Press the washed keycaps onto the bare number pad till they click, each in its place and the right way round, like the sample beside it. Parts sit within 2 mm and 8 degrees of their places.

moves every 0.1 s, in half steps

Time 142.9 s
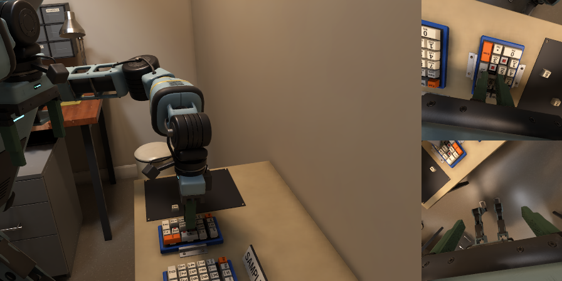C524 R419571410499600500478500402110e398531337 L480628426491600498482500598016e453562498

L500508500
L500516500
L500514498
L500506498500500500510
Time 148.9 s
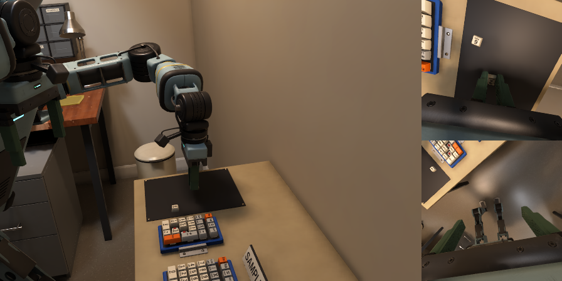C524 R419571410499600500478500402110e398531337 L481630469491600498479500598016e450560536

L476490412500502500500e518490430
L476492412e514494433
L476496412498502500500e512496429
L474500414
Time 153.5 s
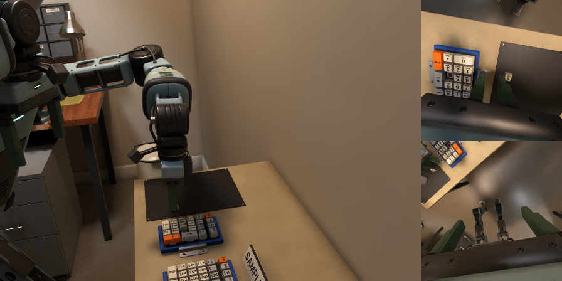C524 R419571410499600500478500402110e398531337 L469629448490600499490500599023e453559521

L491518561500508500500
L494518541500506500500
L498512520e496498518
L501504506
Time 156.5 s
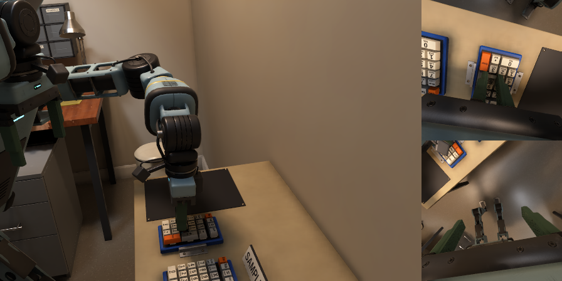C524 R419571410499600500478500402110e398531337 L475628425491600498482500598016e453561499

hold
hold
L502508500
L502514500500498500500
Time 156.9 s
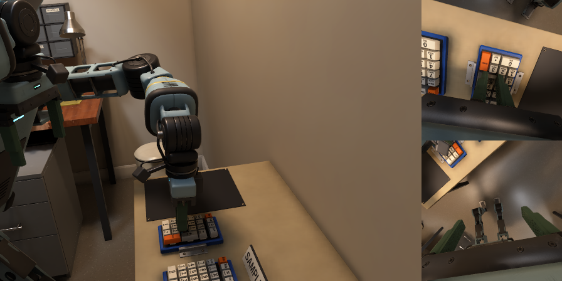C524 R419571410499600500478500402110e398531337 L475629425491600498482500598016e453561499

L500514500
L498506500500500500510
L498502500500500500506
hold
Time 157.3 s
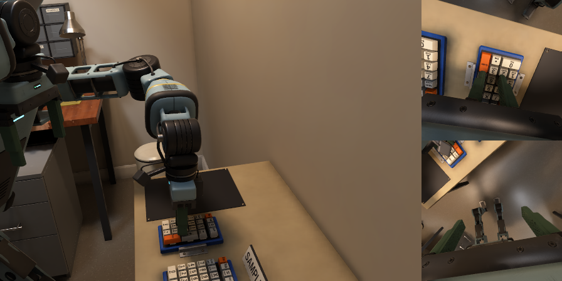C524 R419571410499600500478500402110e398531337 L475630425491600498481500598022e454562499

hold
L502500500
L506496501503500490500
L508492501504500482500
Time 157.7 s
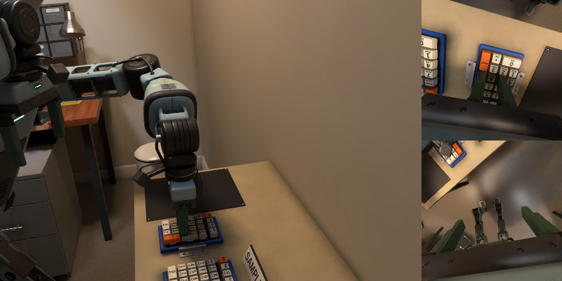C524 R419571410499600500478500402110e398531337 L476630426496600499481500598022e453561499

L506492501503500486500
hold
hold
L500500500500500500486
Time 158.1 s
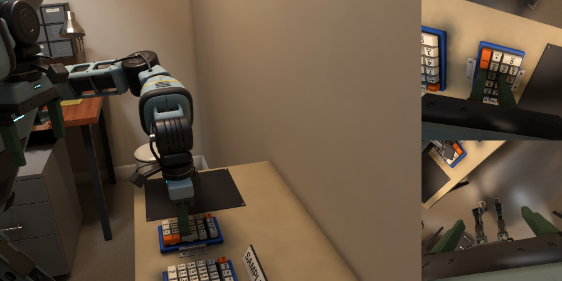C524 R419571410499600500478500402110e398531337 L477629426500600500481500598022e453560499

L500500500
hold
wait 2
L500508500
L500516500
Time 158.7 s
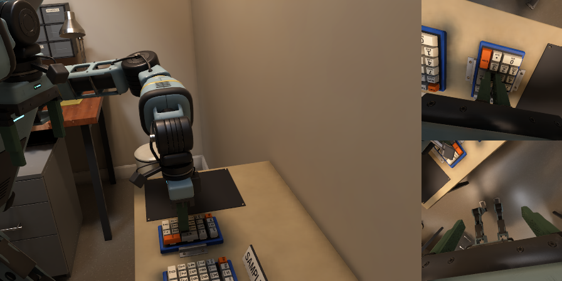C524 R419571410499600500478500402110e398531337 L477630426500600500481500598007e453560499

L500526500
L500530500
L500532500
L500532500
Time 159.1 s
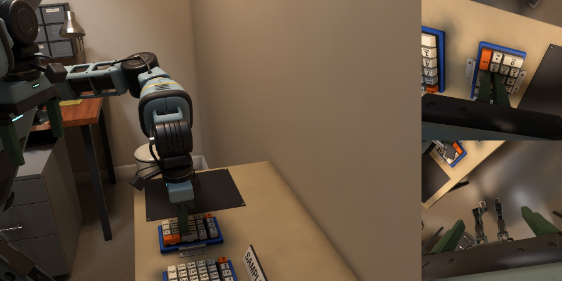C524 R418571410500600500478500402110e398531337 L477631426501600500481501598007e453561499

L500532500500502502497
hold
hold
L502532496500500500507
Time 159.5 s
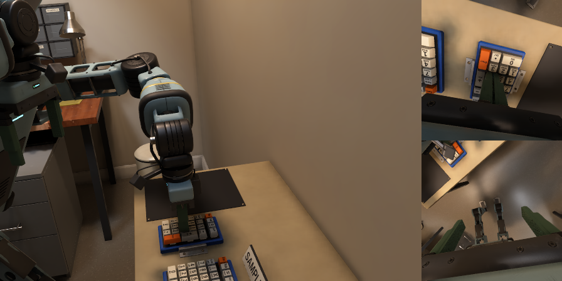C524 R418571410500600500478500402110e398531337 L477631426500600500482500598001e453561499

hold
hold
L500532500
L500528500
L500508500
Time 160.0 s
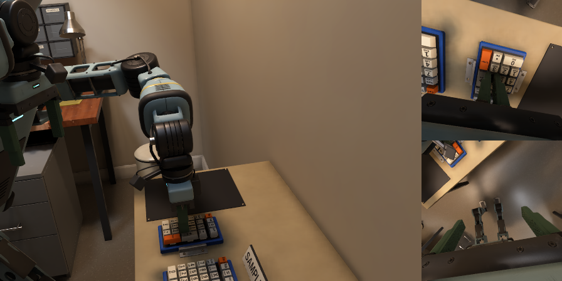C524 R418571410500600500478500402110e398531337 L477631426501600500482500598006e453561498

L500484500500500502534
L498450500
Re500500500 L494420501500500498540e495452508
L488404503500500498540e491440511
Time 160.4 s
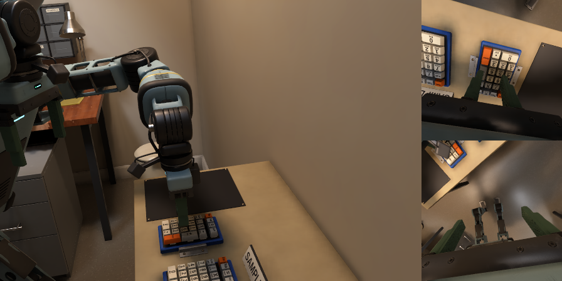C524 R419571410499600500478500402110e398531337 L476622426500600500482500598041e453556499

L484400503500500500540
L476406506500500502540
L471420509500500500540
L470438507500500500500
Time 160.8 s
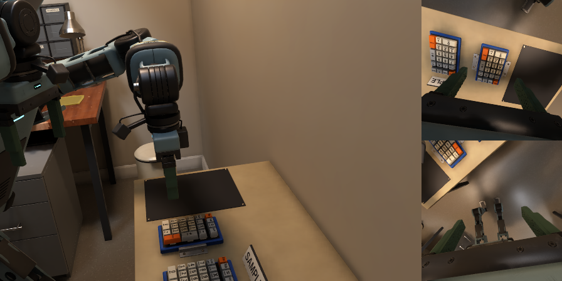C524 R419571410499600500478500402110e398531337 L471602427500600500482500598098e451544503

L476458506
L488480503
hold
hold
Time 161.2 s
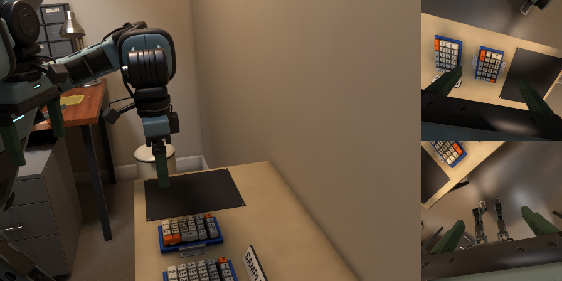C524 R419571410499600500478500402110e398531337 L468596428500600500481500598109e450541504

hold
L498500500
hold
L500500500
